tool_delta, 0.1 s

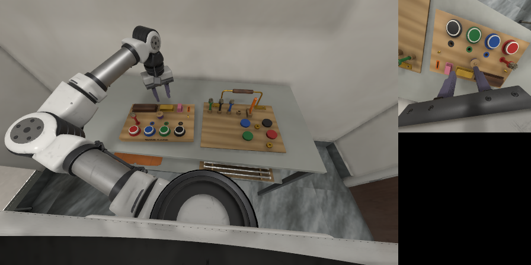R -163 406 469, -1 100 -1, -87 -1 -49, 41. Base. Head 4 56. Camera 597, 0 83 56, 100 0 0

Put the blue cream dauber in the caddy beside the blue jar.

R518447503500500500500 B500500500
